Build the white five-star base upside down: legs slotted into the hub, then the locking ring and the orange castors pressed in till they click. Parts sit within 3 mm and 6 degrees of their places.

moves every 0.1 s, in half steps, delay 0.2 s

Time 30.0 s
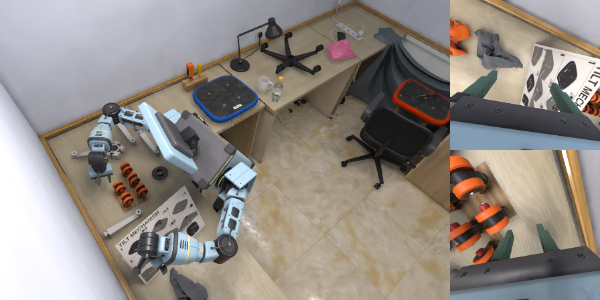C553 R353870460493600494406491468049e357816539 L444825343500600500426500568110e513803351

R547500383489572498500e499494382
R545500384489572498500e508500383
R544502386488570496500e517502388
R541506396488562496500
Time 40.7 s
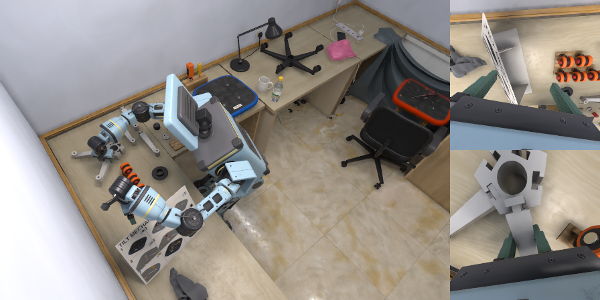C553 R343886510502598518599501488033e395824556 L411818395500600500462500592110e477796376

R502510499
R502510499
R500508500
R500508500
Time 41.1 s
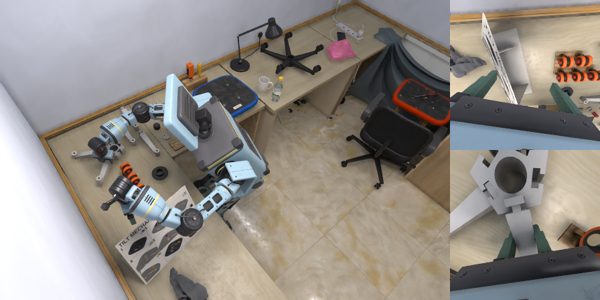C553 R344888510502598518599501488033e396825555 L411818395500600500462500592110e477796376

R500508500
R500510500
R500508500
R500508500
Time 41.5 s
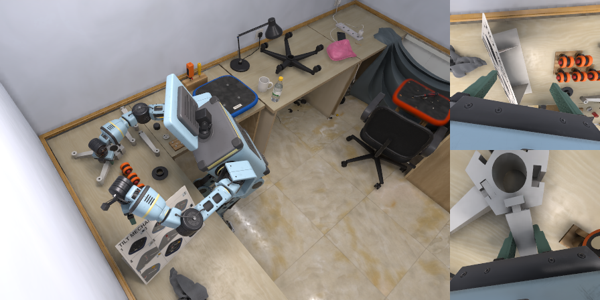C553 R343890510502598518599501488033e396826555 L411818395500600500462500592110e477796376

R500508500
R500510500
R500508500
R500508500
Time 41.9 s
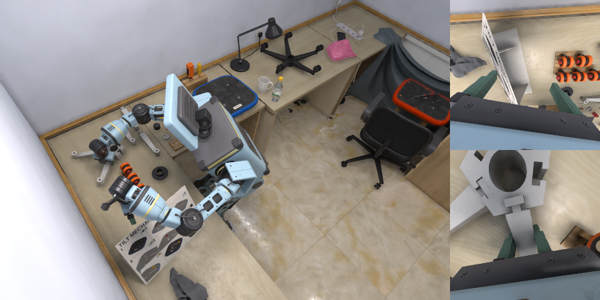C553 R344893510502598517599501488033e396827555 L411818395500600500462500592110e477796376

R500508500
R500506500
R500504500500500500515
hold
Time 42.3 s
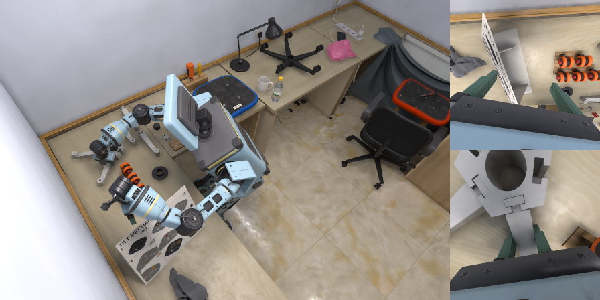C553 R344895510502598518599501488033e396828554 L411818395500600500462500592110e477796376

hold
hold
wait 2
R500486500
R500470500
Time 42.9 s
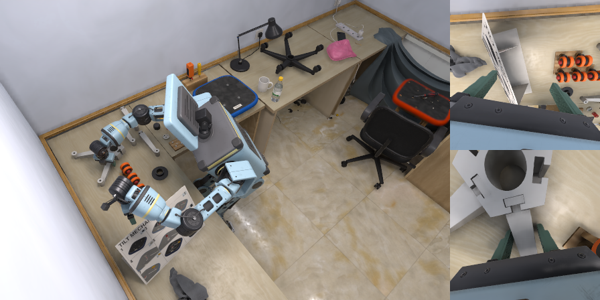C553 R343895510502598518599501488048e396828554 L411818395500600500462500592110e477796376

R501450502
R505440507499496498500
R521440526497488497500
R540454549495478498500
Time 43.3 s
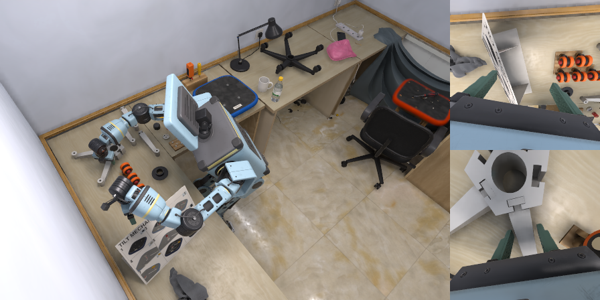C553 R344889510502598518599501488048e396825555 L411818395500600500462500592110e477796376

R556472573492470497500
R570486586492462495500
R577494592492458495500e540492630
R580500595490456495500
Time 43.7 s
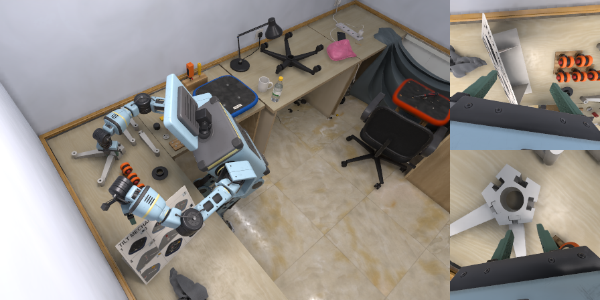C553 R352879520501599514600499504048e397820574 L411818395500600500462500592110e477796376

R581502597490456495500
R581502597490456495500
R575502589492460497500
R565502578493464498500
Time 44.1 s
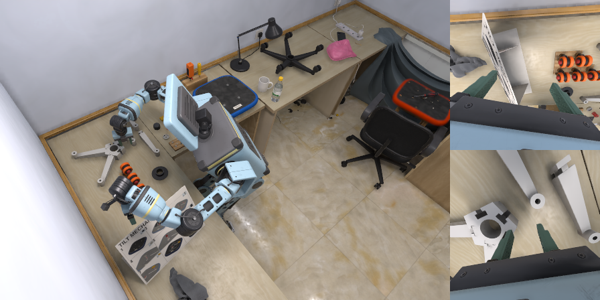C553 R369878540500600507593498535048e409820602 L411818395500600500462500592110e477796376

R553502563495470498500
R540500549496478500500
R528500532497486499500
R516500519497490499500
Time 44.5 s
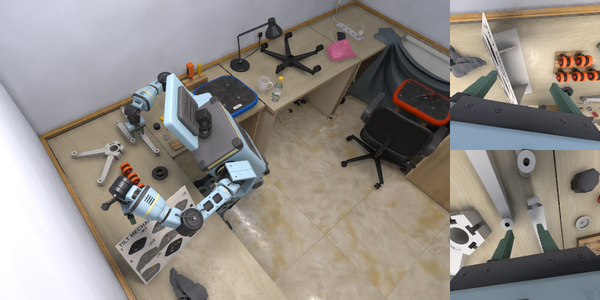C553 R384878557500600501580499560048e425820621 L411818395500600500462500592110e477796376

R508502510
hold
R500500500
hold
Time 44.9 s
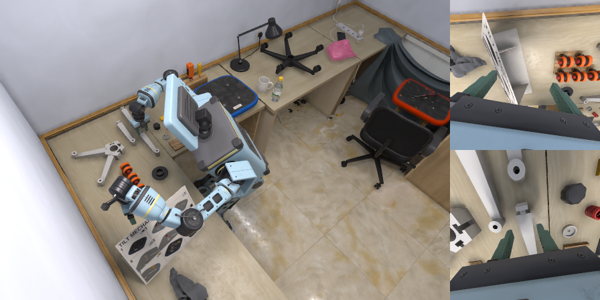C553 R388878562500600499575501566048e432819626 L411818395500600500462500592110e477796376

R500502500
R501514497
R501528497502502499500
R501546497
R501560497503502501500
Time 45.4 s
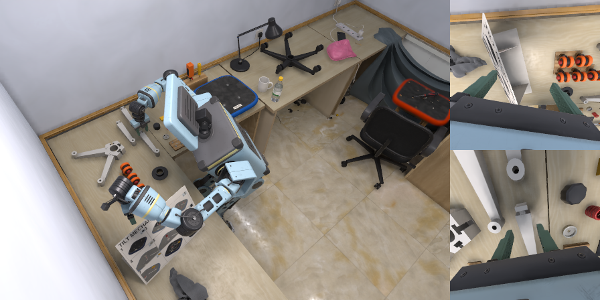C553 R388879562500600499575500566048e432819626 L411818395500600500462500592110e477796376

R502558499
R503546501
R500530500
R500518500
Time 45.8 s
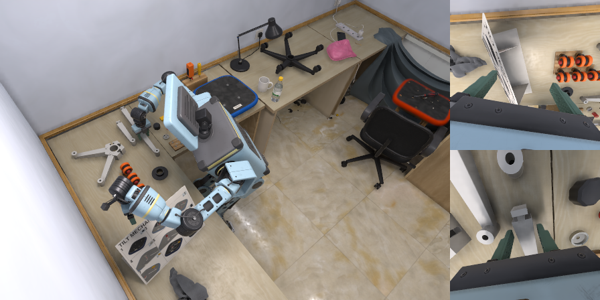C553 R389891562500600501576499565048e430822624 L411818395500600500462500592110e477796376

R500510500
hold
hold
R500498500498500501460
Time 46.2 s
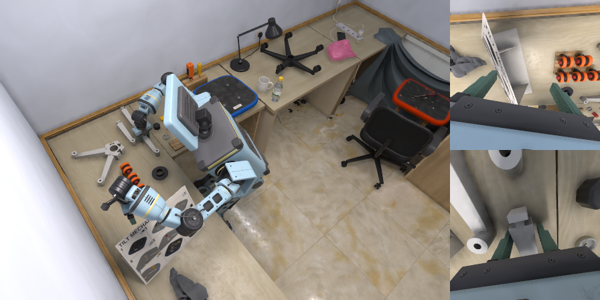C553 R389896562500600501576499565048e429823624 L411818395500600500462500592110e477796376

R500498500498500501460
R500500500500500500460
R500500500500500500490
R500500500500500500490
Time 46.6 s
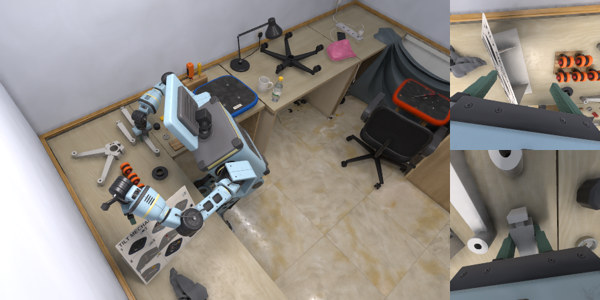C553 R389895562500600500576500565035e430823624 L411818395500600500462500592110e477796376

R500500500500500500490
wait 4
R500484500
R500466500
R499446498e504484505
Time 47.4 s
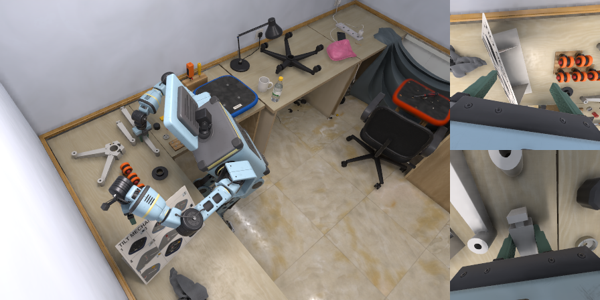C553 R389895562500600500576500565035e430823624 L411818395500600500462500592110e477796376

R497434493500498500500e497480499
R482438470499490498500
R466454445499482498500
R448472415500472500500
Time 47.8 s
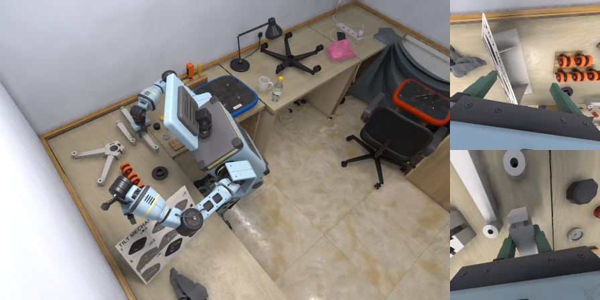C553 R388883561500600500575500566035e430820625 L411817395500600500462500592110e477796376

R438486395500466500500
R440496395500466500500
R445502408500470500500e438498413
R454506426498476501500
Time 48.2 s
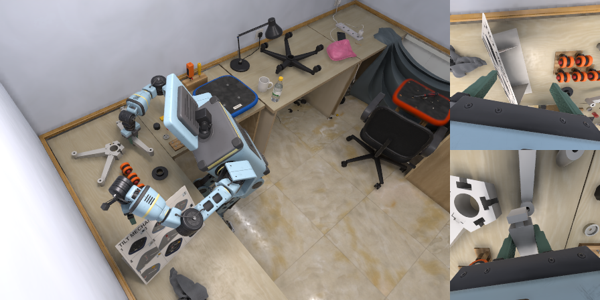C553 R376878541501600501559499581035e415820610 L411818395500600500462500592110e477796376

R465508443498482501500
R477510464498488501500
R488510481498492501500
R495508493
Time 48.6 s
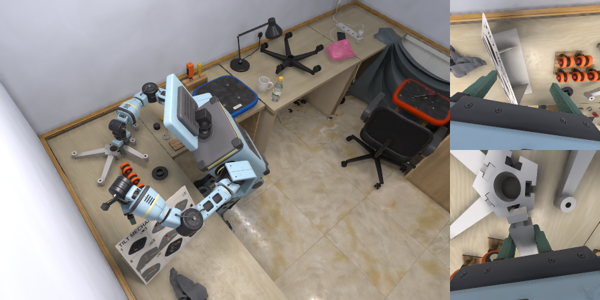C553 R366879526500600501544499590035e404820594 L411818395500600500462500592110e477796376

hold
hold
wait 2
R501502502
R501506502
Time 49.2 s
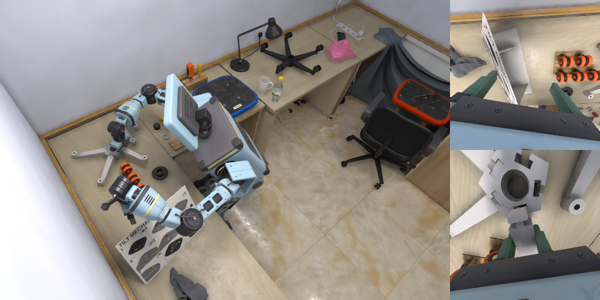C553 R365881525500600500542500591035e403821591 L411818395500600500462500592110e477796376

R501508502
R501506502499502498500
R500506500
R500506500
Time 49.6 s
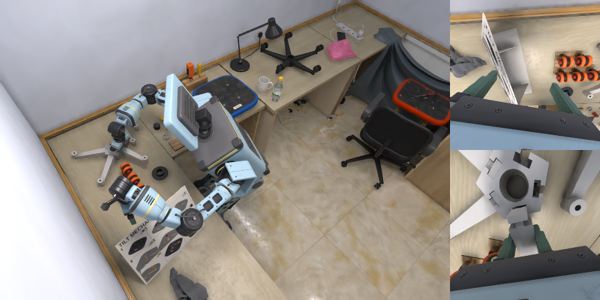C553 R365882525500600500542500591035e403822591 L411818395500600500462500592110e477796376

R500506500
R500506500
R500508500
R500508500
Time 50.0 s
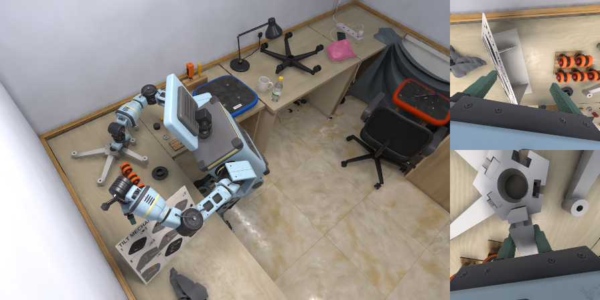C553 R365884525501600500543500590035e403822592 L411818395500600500462500592110e477796376

R500508500
R500510500
R500510500
R502508499
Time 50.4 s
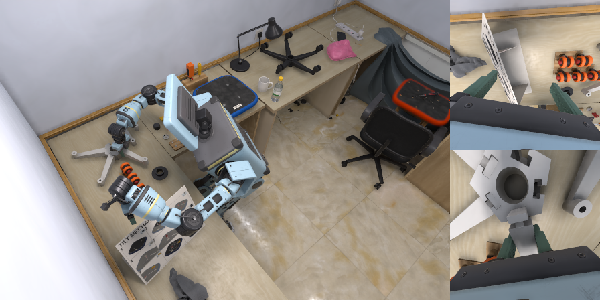C553 R365886525501600500543500590035e403823591 L411818395500600500462500592110e477796376

R502508499
R500508500
R500508500
R500510500
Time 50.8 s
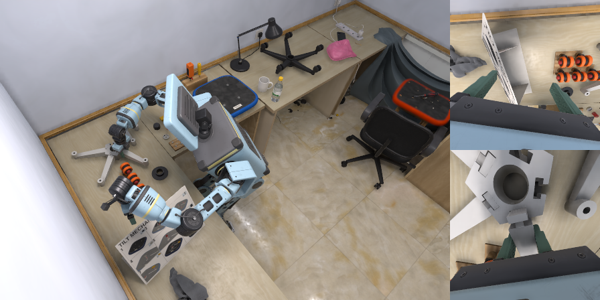C553 R365888525500600500543500590035e403824591 L411818395500600500462500592110e477796376

R500510500
R500508500
R500508500
R501510502
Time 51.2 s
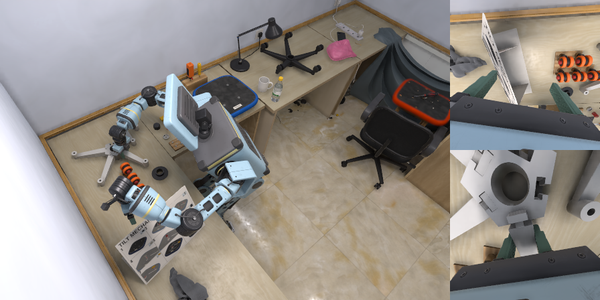C553 R365890525501600500543500590035e403825591 L411818395500600500462500592110e477796376

R501510502
R500508500
R500508500
R500508500
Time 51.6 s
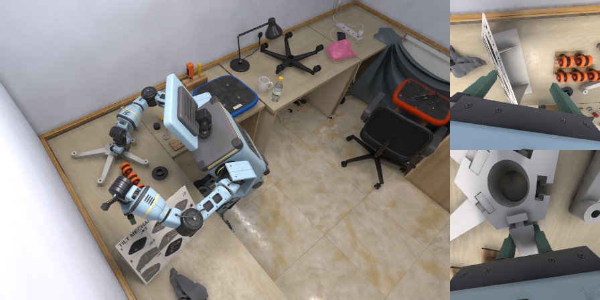C553 R365893525501600500543500590035e403826591 L411818395500600500462500592110e477796376

R502508499
R502508499
hold
R500502500500500500514
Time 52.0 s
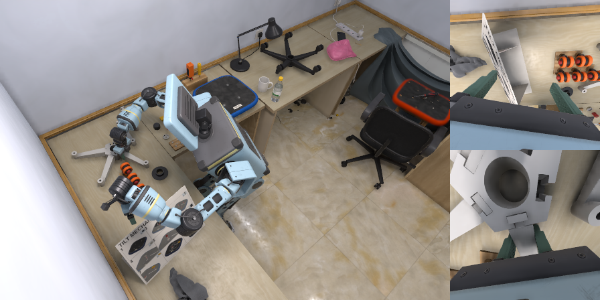C553 R365895525500600500543500590035e403827591 L411818395500600500462500592110e477796376

hold
hold
hold
hold
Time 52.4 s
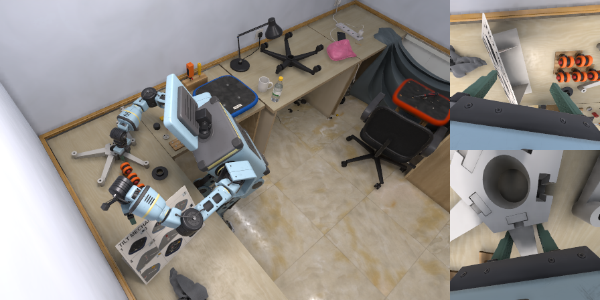C553 R365895525500600500543500590049e403827591 L411818395500600500462500592110e477796376

hold
R500486500
R500468500
R499448503
R496438512500502500500e502468510
R487442537500508500500
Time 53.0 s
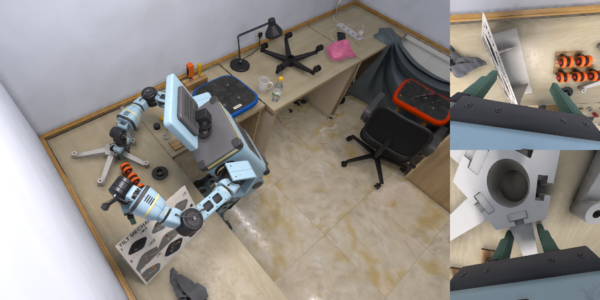C553 R365892525500600500543500590049e403826591 L411818395500600500462500592110e477796376

R477454569502516499500
R468472598502522499500
R461486616500526500500
R458496624500528500500
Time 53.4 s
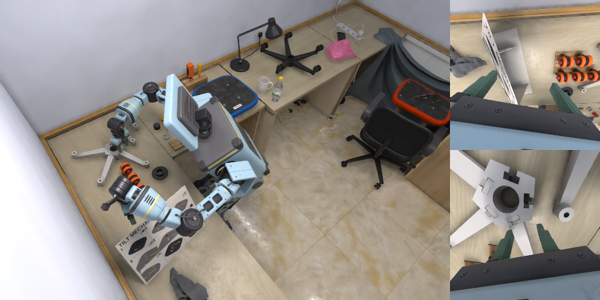C553 R363880534500600500549500587049e406820597 L411818395500600500462500592110e477796376

R459500621500526500500
R462500611501524502500e526494535
R466500601501522502500e521492526
R473498579500518500500
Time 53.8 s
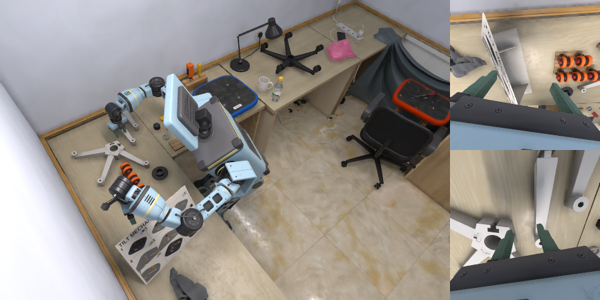C553 R354878560501600500565500576049e413820608 L411818395500600500462500592110e477796376

R479500562502514499500
R486500542503510501500
R492500524501506502500
R496500512
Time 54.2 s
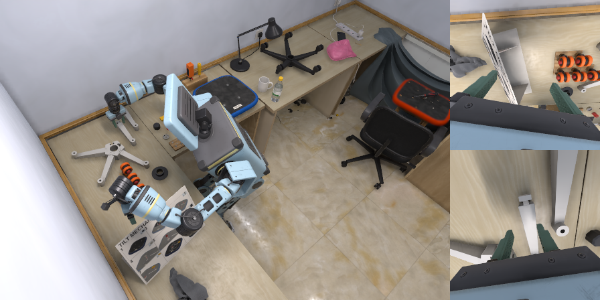C553 R348878579501600500575500566049e417819612 L411818395500600500462500592110e477796376

R499500503
hold
hold
hold
